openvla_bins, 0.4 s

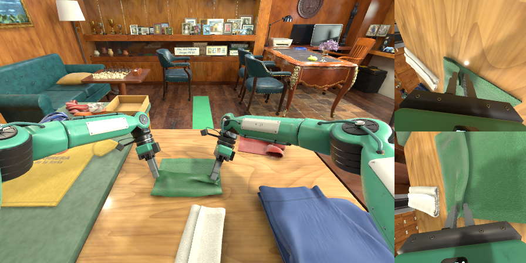R 62 168 687, -34 94 0, 0 0 100, 16. L -156 162 693, 35 94 2, 0 -2 100, 16. Base. Head 0 32. Camera 1323, 0 -85 -53

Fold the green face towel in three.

129 124 133 131 128 128 44 128 125 133 132 128 128 43 128 128 128 128 128
